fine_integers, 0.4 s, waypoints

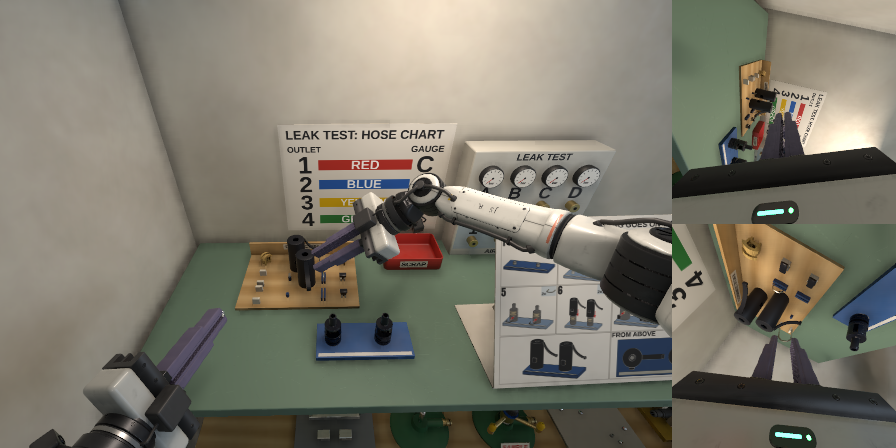R 650 -104 127, 26 72 -64, -95 7 -31, 24. L 505 89 164, 89 -43 -11, 25 27 93, 4. Base. Camera 156 -21 557, 80 -19 -56, -23 -97 0
65014,-10382,12707,-16850,15699,4261,2440,50519,8908,16446,12654,11540,5697,404,0,0,0

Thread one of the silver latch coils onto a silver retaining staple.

62972,-8711,17504,-18178,13450,1970,1844,50520,8915,16447,12653,11549,5700,588,0,-2,-2
